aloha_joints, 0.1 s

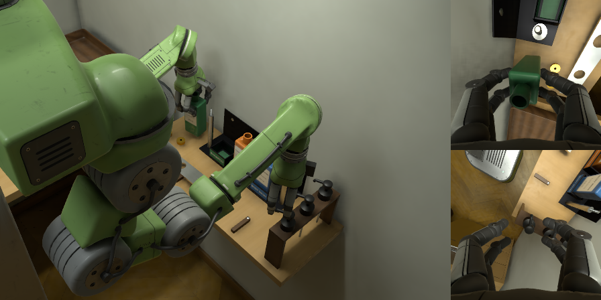R joints 4 -31 89 56 118 150 85, 451 -220 228, 0 0 -100, 87 50 0, 56, tips 18 -36 146, 18 36 146, -18 36 146, -18 -36 146. L joints 6 4 45 54 144 108 148, 602 257 124, 22 4 -98, -96 -16 -22, 41, tips 18 28 146, 18 -28 146, -18 -28 146, -18 28 146. Torso joints 828. Base. Camera -161 -617 1089, 51 49 -71, 73 -69 5
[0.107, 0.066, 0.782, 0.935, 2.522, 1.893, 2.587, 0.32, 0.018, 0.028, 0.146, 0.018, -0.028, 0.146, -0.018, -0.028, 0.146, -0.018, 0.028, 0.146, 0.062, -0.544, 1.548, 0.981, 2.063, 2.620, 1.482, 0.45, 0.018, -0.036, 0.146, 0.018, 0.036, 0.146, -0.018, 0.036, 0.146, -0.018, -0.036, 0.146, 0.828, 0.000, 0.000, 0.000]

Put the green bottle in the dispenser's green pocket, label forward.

[0.081, -0.084, 0.891, 1.049, 2.464, 2.000, 2.543, 0.20, 0.018, 0.006, 0.138, 0.018, 0.004, 0.133, -0.018, 0.004, 0.133, -0.018, -0.003, 0.133, 0.063, -0.548, 1.551, 0.985, 2.063, 2.620, 1.481, 0.45, 0.018, -0.036, 0.146, 0.018, 0.037, 0.146, -0.018, 0.036, 0.146, -0.018, -0.036, 0.146, 0.828, 0.000, 0.000, 0.000]
